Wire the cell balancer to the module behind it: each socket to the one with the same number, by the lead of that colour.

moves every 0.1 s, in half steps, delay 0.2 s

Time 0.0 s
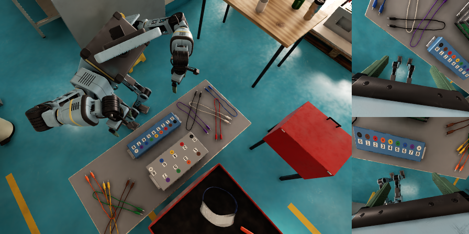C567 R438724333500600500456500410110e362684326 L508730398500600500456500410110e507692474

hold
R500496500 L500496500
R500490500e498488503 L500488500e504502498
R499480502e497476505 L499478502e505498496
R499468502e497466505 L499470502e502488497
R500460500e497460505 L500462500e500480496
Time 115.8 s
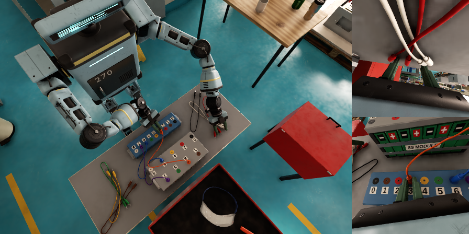C567 R481772341554570453435500424011e412699310 L578784343533570437588500547057e537698435

L489460504502500501495e513468519
L478462505e512472526
L472472506e508486528
L479486503e505496519
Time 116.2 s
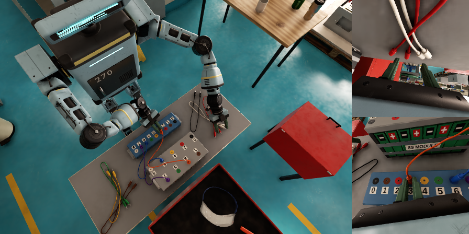C567 R481772341554570453435500424011e412699310 L578778344533571438588500547057e538695437

L493492499e502498507
hold
hold
hold
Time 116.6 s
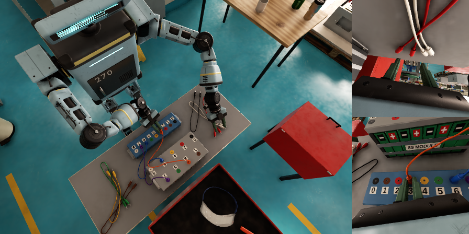C567 R481772341554570453435500424011e412699310 L574776345533571438588500547052e540693441

L500500500
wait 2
R499504502 L500516500498500499472
R499500502 L500530500
L499532502
L500524500
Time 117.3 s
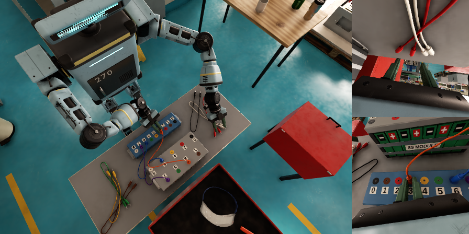C567 R481772341554570454435500424011e412698310 L574776345533571437588500547047e539694441

L500524500
R499498502500500500510 L499522502500500500476
R499498502500500500508 L500514500
R499500502
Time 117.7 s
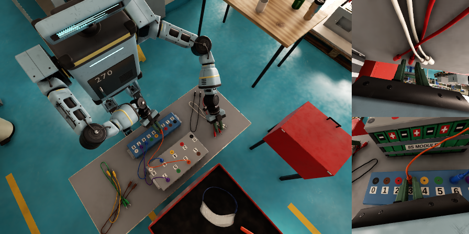C567 R481772341554571454435500424011e412698310 L574783345533570437588500547024e538699440

hold
R500500500 L500504503
R496488505 L500486503e507480501
R491474508 L499462502
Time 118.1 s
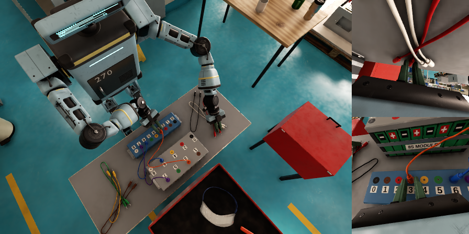C567 R480771342554570454435500424019e412698310 L574784345533570437588500547011e537700440

R490464512 L500430500
R493462515500498500503e505476497 L497414500
R499458517500494500500e508470496 L497400500502504501500
R505456519502492501505e507470498 L497394500503506503500
